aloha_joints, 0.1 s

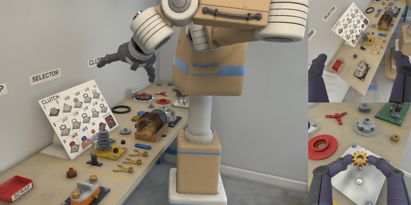R joints -26 0 58 84 8 -19 119, 38 -724 936, 15 -83 -54, -98 -19 0, 25, tips 0 -20 146, 0 22 146. L joints 71 119 -62 121 -45 58 129, 247 386 1343, 36 -77 -53, -92 -21 -32, 126, tips 0 75 146, 0 -74 147. Torso joints 727. Base. Camera 122 1136 1511, 6 -94 -32, -100 -6 0
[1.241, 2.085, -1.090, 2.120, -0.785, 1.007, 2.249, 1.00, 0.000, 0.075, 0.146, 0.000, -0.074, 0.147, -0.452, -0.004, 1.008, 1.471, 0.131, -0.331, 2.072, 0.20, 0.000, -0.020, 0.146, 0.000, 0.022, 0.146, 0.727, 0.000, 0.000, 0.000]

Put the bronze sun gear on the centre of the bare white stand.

[1.241, 2.085, -1.090, 2.120, -0.785, 1.007, 2.249, 1.00, 0.000, 0.075, 0.146, 0.000, -0.074, 0.147, -0.445, 0.001, 1.007, 1.442, 0.132, -0.311, 2.072, 0.08, 0.000, -0.004, 0.140, 0.000, -0.002, 0.137, 0.727, 0.000, 0.000, 0.000]
